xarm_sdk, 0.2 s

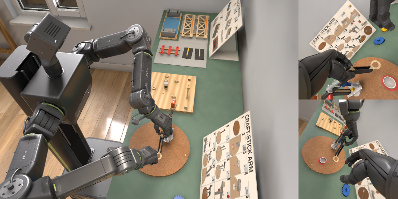R 478 -241 197, 0 0 -100, 56 83 0, 34, tips 13 15 104, 20 62 106, 5 62 105, -9 34 55, -18 33 50. L 516 -89 158, -1 -2 -100, -98 19 1, 14, tips 13 -26 105, 19 -52 105, 6 -52 105, -9 -36 47, -18 -35 43. Base. Camera 604 -599 1014, -16 62 -77, 98 20 -5
right.set_servo_cartesian([478.5, -241.5, 197.0, 179.8, 0.2, 146.1])
right.set_gripper_position(357)
right.move_thumb(12.9, 15.5, 104.5)
right.move_index(20.3, 61.8, 105.6)
right.move_middle(5.4, 62.1, 105.2)
right.move_ring(-8.5, 33.8, 55.4)
right.move_little(-17.9, 32.6, 50.0)
left.set_servo_cartesian([515.5, -89.5, 158.4, 179.6, -1.0, -100.7])
left.set_gripper_position(147)
left.move_thumb(13.3, -25.5, 104.8)
left.move_index(19.4, -52.3, 105.0)
left.move_middle(5.6, -51.8, 105.1)
left.move_ring(-8.6, -36.0, 47.1)
left.move_little(-18.3, -35.5, 42.9)
base.move(0.0, 0.0, 0.0)

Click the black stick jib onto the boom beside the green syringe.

right.set_servo_cartesian([478.5, -241.3, 196.9, 179.9, 0.2, 146.1])
right.set_gripper_position(272)
right.move_thumb(12.9, 19.5, 104.5)
right.move_index(20.3, 55.8, 105.6)
right.move_middle(5.4, 57.1, 105.2)
right.move_ring(-8.6, 33.8, 55.0)
right.move_little(-17.7, 32.6, 50.0)
left.set_servo_cartesian([515.4, -89.6, 158.4, 179.6, -1.0, -100.7])
left.set_gripper_position(210)
left.move_thumb(13.3, -20.5, 104.8)
left.move_index(19.4, -57.3, 105.0)
left.move_middle(5.7, -57.3, 105.1)
left.move_ring(-8.9, -35.3, 46.8)
left.move_little(-18.2, -34.5, 43.9)
base.move(0.0, -0.1, 0.0)
